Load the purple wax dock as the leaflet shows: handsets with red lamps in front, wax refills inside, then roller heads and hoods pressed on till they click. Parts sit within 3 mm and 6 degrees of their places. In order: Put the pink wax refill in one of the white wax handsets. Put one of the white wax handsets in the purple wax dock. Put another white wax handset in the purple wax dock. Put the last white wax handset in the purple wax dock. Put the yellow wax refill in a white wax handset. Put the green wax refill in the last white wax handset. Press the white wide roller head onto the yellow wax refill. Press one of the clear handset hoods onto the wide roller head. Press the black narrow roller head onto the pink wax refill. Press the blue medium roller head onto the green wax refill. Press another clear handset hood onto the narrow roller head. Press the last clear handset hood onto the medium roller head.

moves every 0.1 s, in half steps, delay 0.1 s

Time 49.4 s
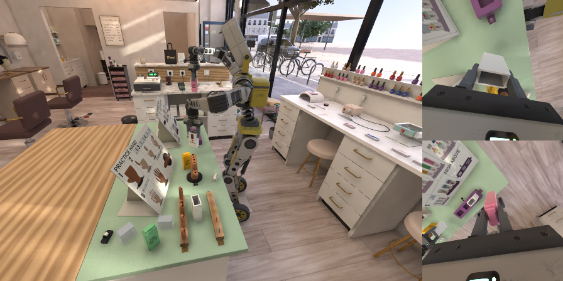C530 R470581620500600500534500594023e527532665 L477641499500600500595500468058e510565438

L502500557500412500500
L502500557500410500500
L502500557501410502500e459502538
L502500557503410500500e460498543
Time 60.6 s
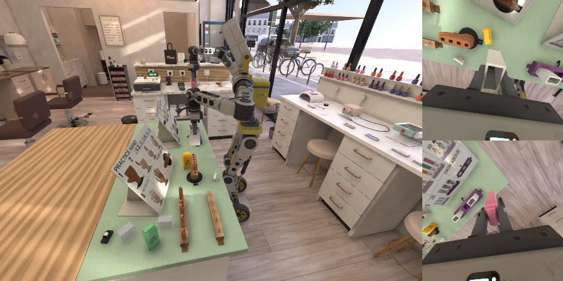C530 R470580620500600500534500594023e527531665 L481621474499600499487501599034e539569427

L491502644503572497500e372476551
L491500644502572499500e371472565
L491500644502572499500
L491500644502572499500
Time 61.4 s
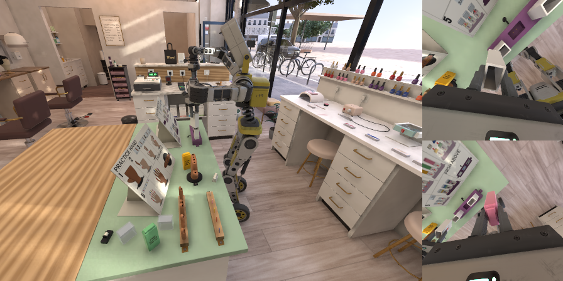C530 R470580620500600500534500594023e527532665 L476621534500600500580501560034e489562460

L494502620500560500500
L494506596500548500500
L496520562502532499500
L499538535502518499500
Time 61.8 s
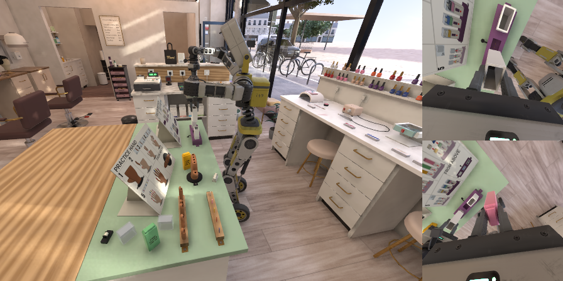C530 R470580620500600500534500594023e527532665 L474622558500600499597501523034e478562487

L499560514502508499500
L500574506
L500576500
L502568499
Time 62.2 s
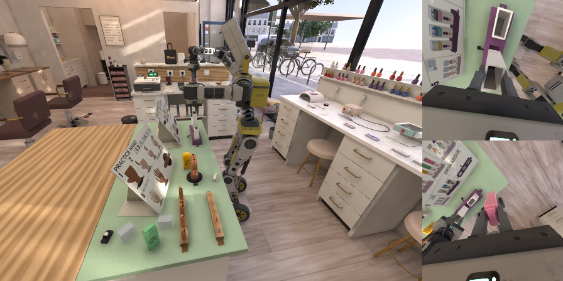C530 R470580620500600500534500594023e527532665 L474637560500600500598500519034e477570489

L500550500e500518506
L501530502e500508506
L500512500
hold
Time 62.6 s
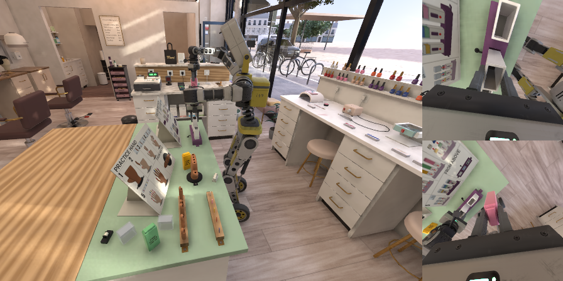C530 R470580620500600500534500594023e527532665 L474644560500600500598500519034e477574490

hold
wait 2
L501504502
L501508502
L501512502
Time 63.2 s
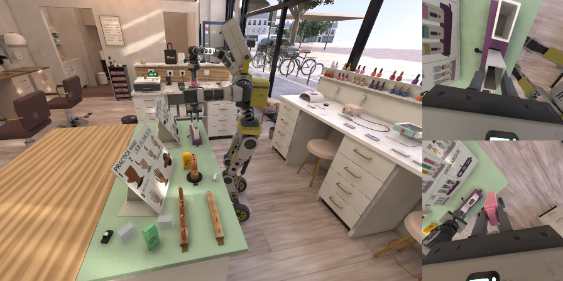C530 R470580620500600500534500594023e527532665 L474645560500600500598500519034e477574490

L500512500
L500512500
L500512500
L500512500
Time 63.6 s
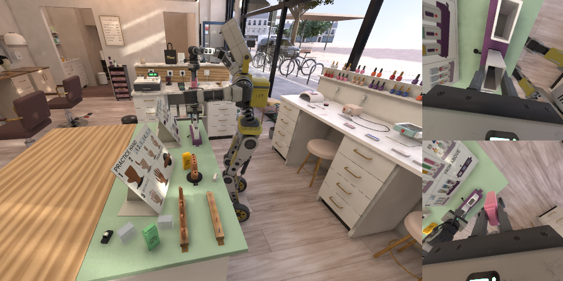C530 R470580620500600500534500594023e527532665 L474648561500600500598500519034e477576491

L500512500
L500508500
hold
hold
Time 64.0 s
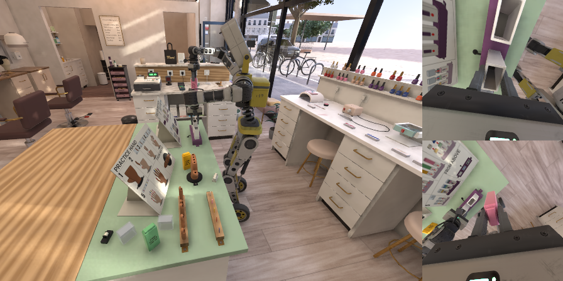C530 R470580620500600500534500594023e527532665 L474650561500600500598500519034e477577491

L500498500
L500500500
L500508500
L500516500
L500518500
L500516500
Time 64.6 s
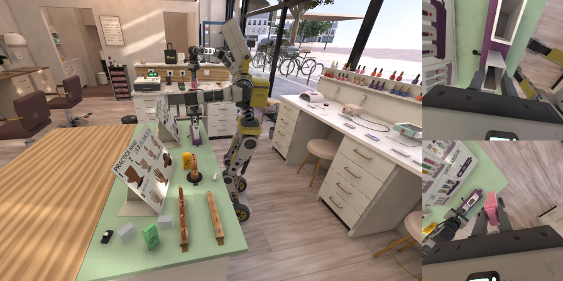C530 R470580620500600500534500594023e527532665 L474652561500600500598500519034e477578491

L500510500
L500506500
hold
hold
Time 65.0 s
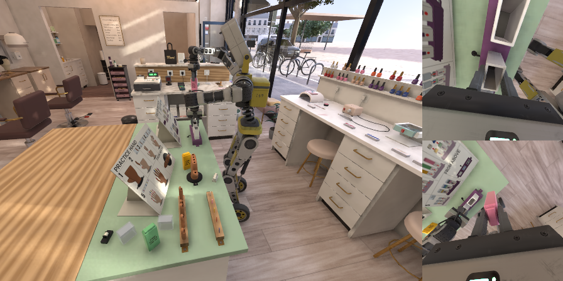C530 R470580620500600500534500594023e527532665 L474654561500600500598500519034e477579491

L500504500500500500519
hold
hold
hold
L500490500
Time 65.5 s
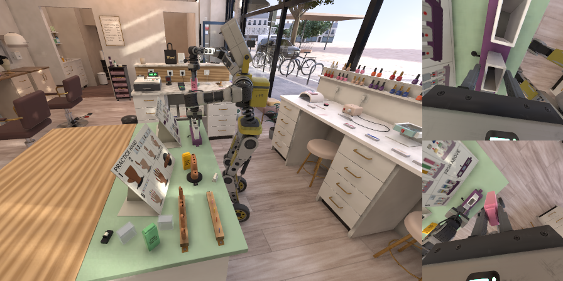C530 R470580620500600500534500594023e527532665 L474655561500600500598500519053e478580491

L500474500
R500502494500504500500 L500454497
R501508483500512500500 L500436497
R500522463500528500500 L500440484500506500500
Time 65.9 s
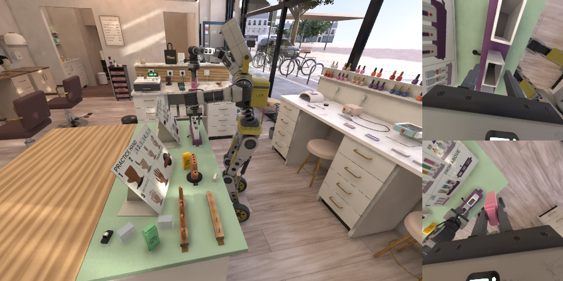C530 R470581619500600500536500593023e526531664 L474648560500600500598500519053e477575490

R500540439500548500500 L498464462500514500500e505470461
R498564416500564500500e462484456 L496486429500524500489
R499584399500578500500e447482440 L495496400500534500500
R500598394498582501500e438488429 L494500378500542500500
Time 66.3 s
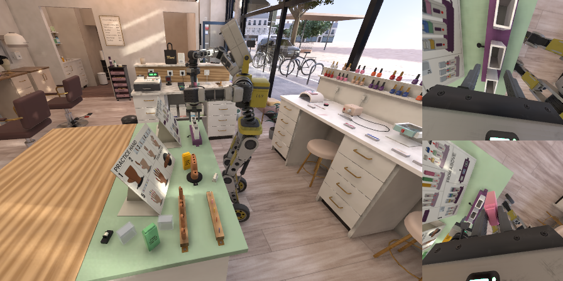C530 R470589608500600500563500578023e521530658 L474641552500600500600500509044e479571482

R499608399498578501500e436502421 L494502366500546500500
R501602416498566501500e442510425 L493500362500546500500
R501586441498548501500e454514439 L493500359497548500500
R501562465498530501500 L493500359497548500500
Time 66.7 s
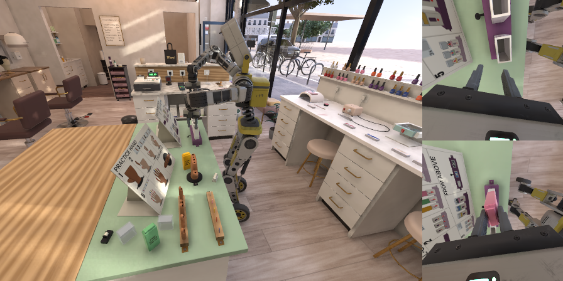C530 R470613586500600501596500528023e506530639 L472641521500600501596501473042e495568451

R500540484 L493500359499548498500
R499520496500504500500 L493500359500550500500
L493500359498550501500
R500500500 L493500362497548500500
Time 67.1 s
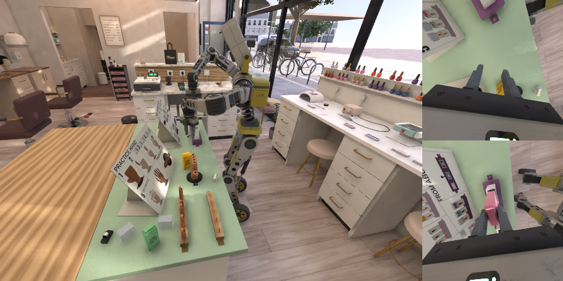C530 R470621582500600500598500519023e503532637 L471641495500600501583500445042e512569437

L494500369497546500500
L494500388500540500500
L494500415500530500500
L495506446498520501500
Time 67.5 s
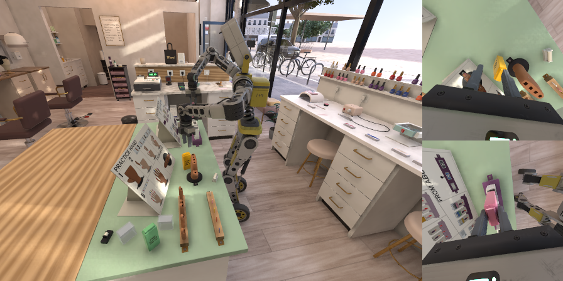C530 R470621582500600500598500519023e503532637 L470641465500600501559501419042e532570429

L499514474
L501518492499504498500
L500518497
L500512500500500500500
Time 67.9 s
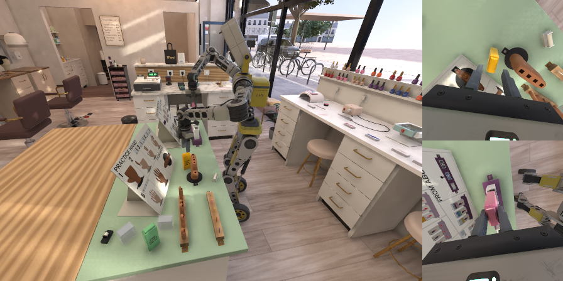C530 R470621582500600500598500519023e503532637 L470643460500600500553500415042e532571428

hold
hold
hold
hold
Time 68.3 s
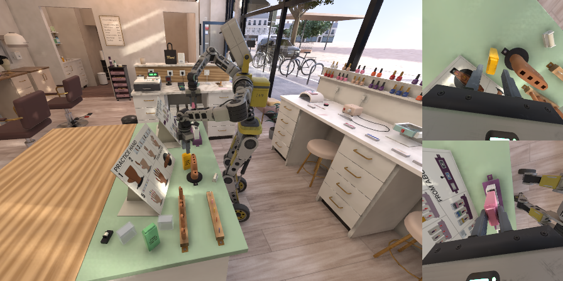C530 R470621582500600500598500519023e503532637 L470644460500600500553500415042e532571429

hold
R500506500
R500512500
R498514501
R498512501
R500512500
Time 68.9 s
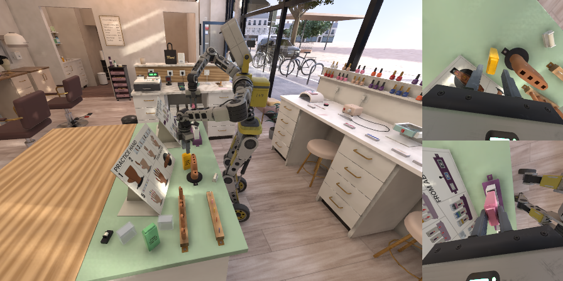C530 R470623583500600500598500519023e502533636 L470644460500600500553500415042e532571429

R502512499
R500512500
R500512500
hold
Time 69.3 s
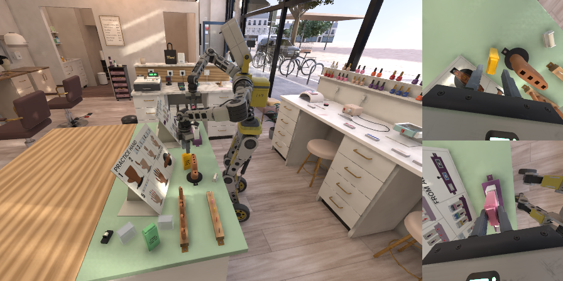C530 R470626583500600500598500519023e501534636 L470644460500600500553500415042e532571429

R500502500
hold
hold
R500514500e494514505 L500508500
R500530500e487532509 L498518501
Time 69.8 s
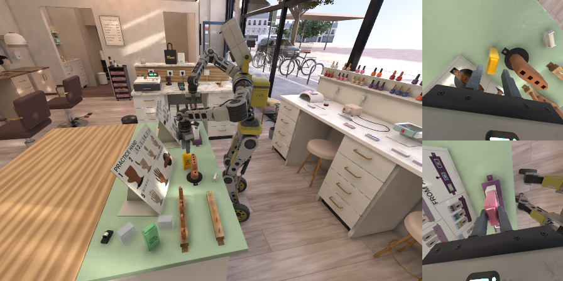C530 R470627582500600500598500519023e501534636 L470644460500600500553500415042e532571429

R500548500 L498530501
R500556500e482540500 L498536501
R500558500e483548507 L500534497
R500552500 L499528498
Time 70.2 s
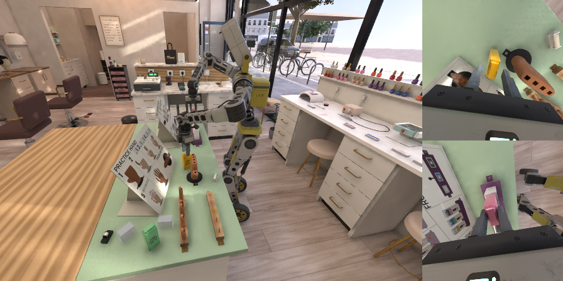C530 R470636583500600501598500519023e498542636 L469650460500600500553500415042e530571429

R500538500 L500520500
R500524500e493524501 L500512500500498500460
R500514500 L500504500500498500460
R500508500 L501500502500500500464
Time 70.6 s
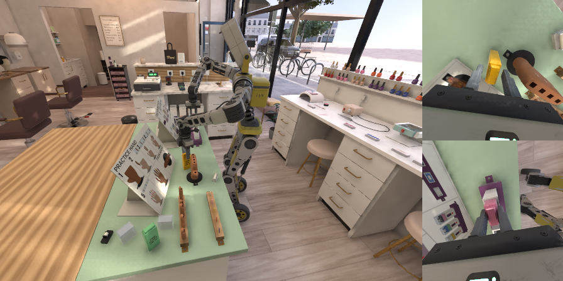C530 R470645582500600500598500519023e495550637 L469655460500600500554500416024e529572430

R500504500
hold
hold
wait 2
R500504500500500500519
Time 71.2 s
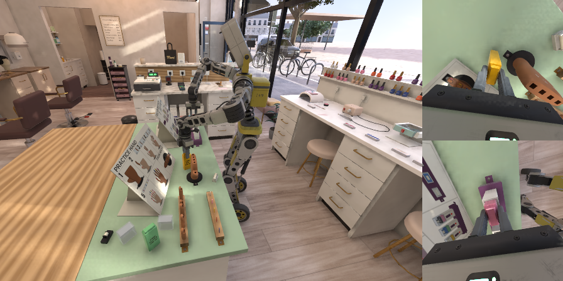C530 R470646583500600500598500519023e495551637 L469655460500600500554500416023e529572430

hold
hold
hold
R502490499 L500492500
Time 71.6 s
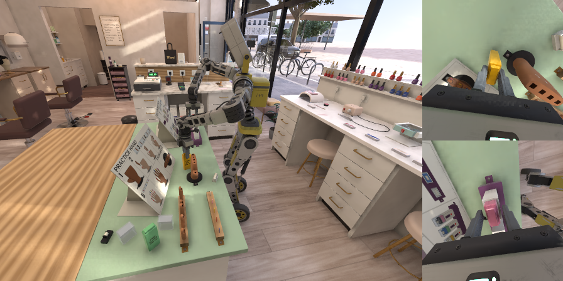C530 R470646582500600500598500519042e495551637 L469655460500600500554500416023e529572430

R500472500 L500478500
R501448504 L500454500
R502424509 L500426500
R504422523 L501404510500496500500
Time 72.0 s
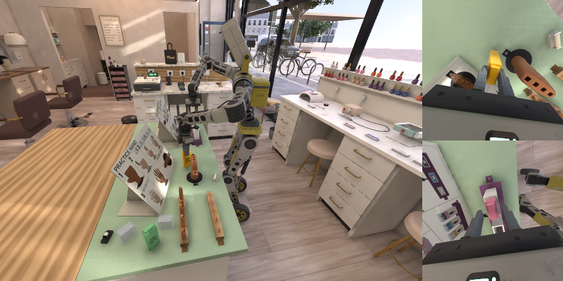C530 R470636583500600500598500519042e498545640 L469645460500600500554500416023e532571429

R511444546 L504396529500488500500
R513472558 L506398556500476500500
R511490549e521496527 L509406586500464500500e465478509
R505498530 L511428610499452498500
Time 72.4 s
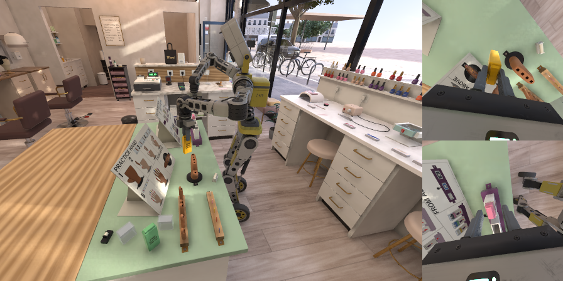C530 R472628593500600500598500519042e505541649 L471624471499600500567501426023e530568429

L513456627500444500500
L518480639502440499500
L518494641502438499500e403472553
L516500640502438499500e398470571
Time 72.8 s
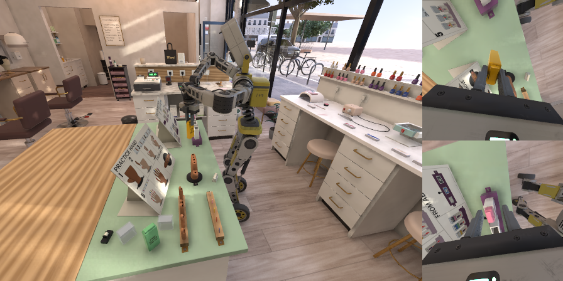C530 R473628595500600500598500519042e505541650 L474618495500600499589500455023e517564435

L516500640503438500500e400474586
L515500636501440502500e406476596
R501500502 L515500626503446500500e420480597
L512504604503456500500e439486588
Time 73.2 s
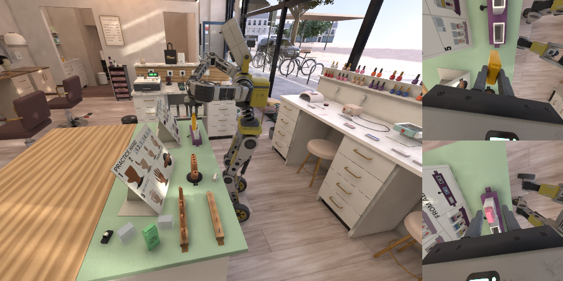C530 R472628595500600500598500519042e505541650 L477618524499600499600500498023e496558452

R500500500 L508510576502466499500e459494565
L504514544502480499500
L502514520501490502500
L500510506
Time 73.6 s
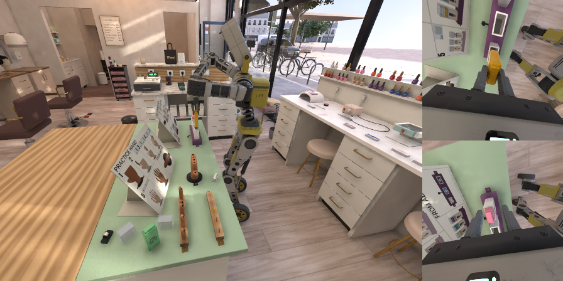C530 R473628595500600500598500519042e505541650 L479620538500600500598500519023e486556467

hold
hold
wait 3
L500506500
L500512497
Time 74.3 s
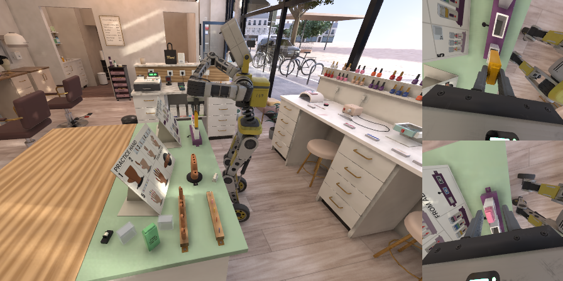C530 R473628595500600500598500519042e505541650 L479621538499600500598501519023e486557467

L500514497
L500512500
L501510502
L500510500
